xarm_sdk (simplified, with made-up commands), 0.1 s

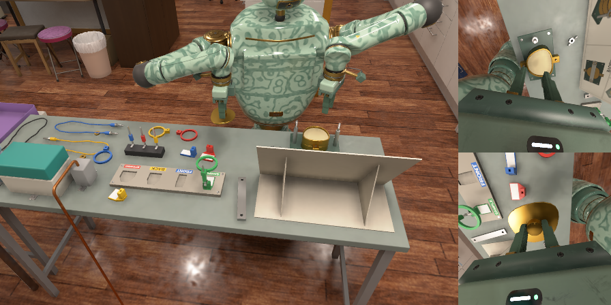R 357 -218 179, 0 -1 -100, -99 11 0, 29. L 351 153 182, 0 1 -100, 83 -56 -1, 33. Base. Camera 1315 -161 855, -74 -3 -67, -1 100 -4
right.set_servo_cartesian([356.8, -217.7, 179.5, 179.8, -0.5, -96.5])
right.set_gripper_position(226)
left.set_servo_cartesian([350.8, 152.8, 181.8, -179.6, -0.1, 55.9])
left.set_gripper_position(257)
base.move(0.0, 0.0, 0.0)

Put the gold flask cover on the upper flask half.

right.set_servo_cartesian([356.7, -217.3, 180.9, 179.8, -0.6, -96.5])
right.set_gripper_position(0)
left.set_servo_cartesian([350.8, 153.1, 181.8, -179.6, -0.1, 56.0])
base.move(10.8, -16.2, 5.7)
